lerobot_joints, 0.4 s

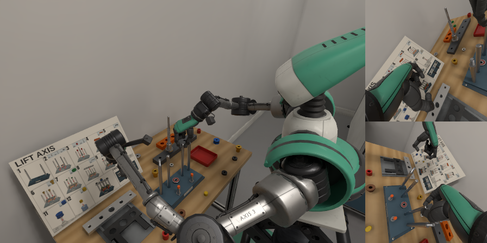R joints 76 21 -61 112 48 -91 43, 469 59 967, 0 -1 -100, 84 54 -1, 0, tips 15 38 124, 16 58 125, 6 45 62, -10 43 56, -22 42 51. L joints 75 56 -50 84 89 -73 -24, 601 277 964, 0 -1 -100, -71 71 -1, 27, tips 16 -18 106, 16 -76 107, 6 -44 74, -10 -41 66, -21 -39 60. Torso joints 211. Base. Camera 160 678 1498, 39 -77 -51, -89 -46 1
{"right_j1.pos": 75.7, "right_j2.pos": 20.6, "right_j3.pos": -60.9, "right_j4.pos": 112.4, "right_j5.pos": 47.6, "right_j6.pos": -90.8, "right_j7.pos": 43.0, "right_grip.pos": 0, "right_thumb_x.pos": 14.9, "right_thumb_y.pos": 37.5, "right_thumb_z.pos": 124.0, "right_index_x.pos": 15.8, "right_index_y.pos": 58.5, "right_index_z.pos": 124.7, "right_middle_x.pos": 6.1, "right_middle_y.pos": 45.2, "right_middle_z.pos": 62.5, "right_ring_x.pos": -9.9, "right_ring_y.pos": 42.9, "right_ring_z.pos": 55.5, "right_little_x.pos": -21.8, "right_little_y.pos": 42.0, "right_little_z.pos": 50.6, "left_j1.pos": 75.4, "left_j2.pos": 55.8, "left_j3.pos": -50.4, "left_j4.pos": 83.8, "left_j5.pos": 89.2, "left_j6.pos": -73.0, "left_j7.pos": -24.0, "left_grip.pos": 29, "left_thumb_x.pos": 15.9, "left_thumb_y.pos": -17.6, "left_thumb_z.pos": 106.3, "left_index_x.pos": 16.3, "left_index_y.pos": -76.3, "left_index_z.pos": 107.5, "left_middle_x.pos": 6.3, "left_middle_y.pos": -43.7, "left_middle_z.pos": 74.3, "left_ring_x.pos": -9.8, "left_ring_y.pos": -40.6, "left_ring_z.pos": 66.0, "left_little_x.pos": -21.1, "left_little_y.pos": -38.8, "left_little_z.pos": 59.7, "t1.pos": 211.0, "forward.pos": 0.0, "left.pos": 0.0, "turn_left.pos": 0.0}

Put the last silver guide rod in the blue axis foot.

{"right_j1.pos": 75.3, "right_j2.pos": 20.6, "right_j3.pos": -61.2, "right_j4.pos": 112.3, "right_j5.pos": 47.3, "right_j6.pos": -90.5, "right_j7.pos": 43.0, "right_grip.pos": 0, "right_thumb_x.pos": 16.1, "right_thumb_y.pos": 52.4, "right_thumb_z.pos": 118.4, "right_index_x.pos": 18.7, "right_index_y.pos": 45.2, "right_index_z.pos": 120.0, "right_middle_x.pos": 6.1, "right_middle_y.pos": 45.3, "right_middle_z.pos": 62.5, "right_ring_x.pos": -10.0, "right_ring_y.pos": 43.1, "right_ring_z.pos": 55.2, "right_little_x.pos": -21.4, "right_little_y.pos": 42.0, "right_little_z.pos": 50.6, "left_j1.pos": 75.4, "left_j2.pos": 55.8, "left_j3.pos": -50.4, "left_j4.pos": 83.9, "left_j5.pos": 89.2, "left_j6.pos": -73.0, "left_j7.pos": -24.0, "left_grip.pos": 29, "left_thumb_x.pos": 15.6, "left_thumb_y.pos": -17.3, "left_thumb_z.pos": 106.1, "left_index_x.pos": 16.4, "left_index_y.pos": -76.6, "left_index_z.pos": 107.9, "left_middle_x.pos": 6.3, "left_middle_y.pos": -43.7, "left_middle_z.pos": 74.4, "left_ring_x.pos": -9.7, "left_ring_y.pos": -40.8, "left_ring_z.pos": 65.3, "left_little_x.pos": -20.9, "left_little_y.pos": -38.7, "left_little_z.pos": 59.8, "t1.pos": 211.1, "forward.pos": -0.1, "left.pos": 0.0, "turn_left.pos": 0.0}
